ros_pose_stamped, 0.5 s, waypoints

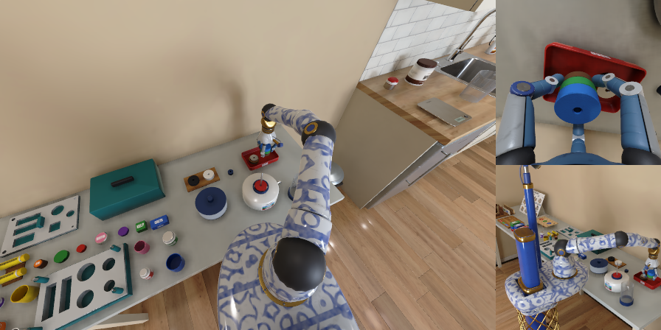R 638 -157 63, 0 1 -100, 11 99 1, 50, tips 0 -33 146, 27 16 146, -30 18 146. Base. Head -17 53. Camera 12 130 830, 58 -17 -80, -29 -96 0
pose: {position: {x: 0.6378, y: -0.1573, z: 0.0631}, orientation: {x: 0.055, y: 0.998, z: 0.003, w: 0.001}}
gripper: {position: 0.0502}
thumb: {thumb_x: 0.0000, thumb_y: -0.0332, thumb_z: 0.1464}
index: {index_x: 0.0268, index_y: 0.0163, index_z: 0.1459}
middle: {middle_x: -0.0299, middle_y: 0.0175, middle_z: 0.1464}
base: {forward: 0.0000, left: 0.0000, turn_left: 0.000}
head: {pan: -0.292, tilt: 0.920}

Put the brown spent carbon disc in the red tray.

pose: {position: {x: 0.6366, y: -0.1563, z: 0.0380}, orientation: {x: 0.045, y: 0.999, z: 0.004, w: 0.000}}
gripper: {position: 0.0355}
thumb: {thumb_x: 0.0000, thumb_y: -0.0221, thumb_z: 0.1432}
index: {index_x: 0.0155, index_y: 0.0088, index_z: 0.1415}
middle: {middle_x: -0.0159, middle_y: 0.0089, middle_z: 0.1417}
base: {forward: 0.0002, left: -0.0003, turn_left: 0.001}
